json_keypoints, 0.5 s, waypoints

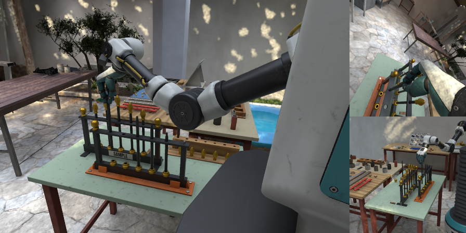R 682 -218 344, 5 0 -100, 99 9 5, 3, tips 15 36 124, 21 54 126, 4 55 125, -13 48 121, -28 50 109. Base. Camera 57 250 585, 51 -77 -38, -82 -57 4
{"arm": {"points": [676.3, -217.9, 463.7, 670.6, -219.3, 343.3, 693.4, -217.3, 344.4], "thumb": [14.5, 36.4, 124.2], "index": [21.2, 54.1, 126.4], "middle": [4.2, 54.5, 125.4], "ring": [-12.7, 47.6, 121.3], "little": [-27.8, 49.5, 108.9]}, "base": [0.0, 0.0, 0.000]}

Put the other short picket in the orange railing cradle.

{"arm": {"points": [676.8, -220.1, 406.9, 672.3, -220.1, 286.5, 692.2, -218.3, 287.5], "thumb": [17.0, 48.3, 120.3], "index": [20.1, 44.2, 122.7], "middle": [4.5, 51.4, 124.1], "ring": [-12.7, 47.5, 121.3], "little": [-27.7, 49.5, 108.9]}, "base": [0.2, 0.0, 0.000]}
